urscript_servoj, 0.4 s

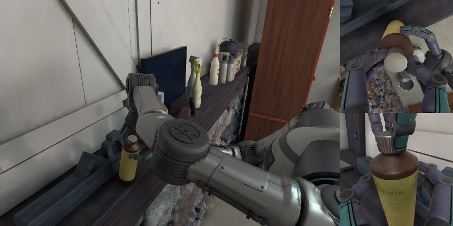R joints 38 7 139 88 -165 -15 92, 476 51 136, 76 64 11, 60 -76 22, 43, tips 0 -28 96, 8 26 97, -8 26 97. L joints 104 11 91 56 91 87 -75, 468 56 176, 27 -7 -96, -49 -87 -7, 19, tips 0 15 95, 8 -14 96, -8 -15 96. Torso joints 746. Camera 120 489 509, 43 -80 -42, -88 -47 1
servoj([0.6566, 0.1275, 2.4219, 1.5273, -2.8828, -0.2610, 1.6076]) # right
rq_move(124) # right
set_thumb([0.000, -0.028, 0.096]) # right
set_index([0.008, 0.026, 0.097]) # right
set_middle([-0.008, 0.026, 0.097]) # right
servoj([1.8164, 0.1931, 1.5922, 0.9706, 1.5949, 1.5196, -1.3025]) # left
rq_move(198) # left
set_thumb([0.000, 0.015, 0.095]) # left
set_index([0.008, -0.014, 0.096]) # left
set_middle([-0.008, -0.015, 0.096]) # left
set_torso([0.746])

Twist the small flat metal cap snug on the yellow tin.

servoj([0.6592, 0.1318, 2.4169, 1.5224, -2.8789, -0.2579, 1.6075]) # right
rq_move(170) # right
set_thumb([0.000, 0.003, 0.085]) # right
set_index([0.008, -0.001, 0.088]) # right
set_middle([-0.008, -0.002, 0.088]) # right
servoj([1.8159, 0.1935, 1.5913, 0.9708, 1.5951, 1.5168, -1.4326]) # left
rq_move(244) # left
set_thumb([0.000, -0.012, 0.078]) # left
set_index([0.008, 0.009, 0.085]) # left
set_middle([-0.008, 0.007, 0.086]) # left
